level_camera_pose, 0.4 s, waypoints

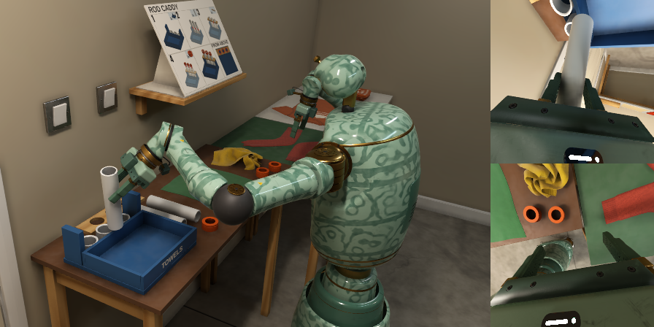R 258 630 1717, -18 98 8, 42 1 91, 110. L -312 590 1044, -69 68 -26, 49 17 -85, 41. Base. Camera 805, 3 42 91, 100 -7 0
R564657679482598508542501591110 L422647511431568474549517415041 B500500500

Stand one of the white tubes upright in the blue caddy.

L405653512426562474534502406000
